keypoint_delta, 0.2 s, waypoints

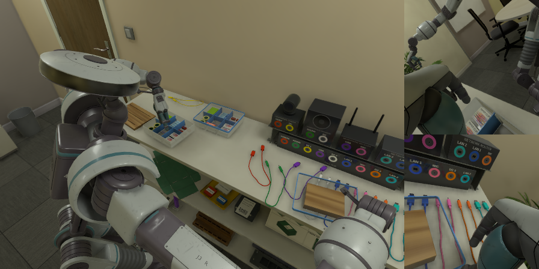R 559 870 481, -4 99 13, 93 -1 36, 19, tips 21 30 153, 23 86 155, 8 54 93. L -254 842 1087, 7 98 -17, -43 18 88, 57, tips 21 -5 154, 21 -110 155, 9 -54 93. Base. Camera 943, -3 65 76, 100 5 0

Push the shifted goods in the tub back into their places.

R501498500504500501495500499t500500500i500500500m500500500 L497525489513503473527481477t500501500i500499500m500500501 B499501500
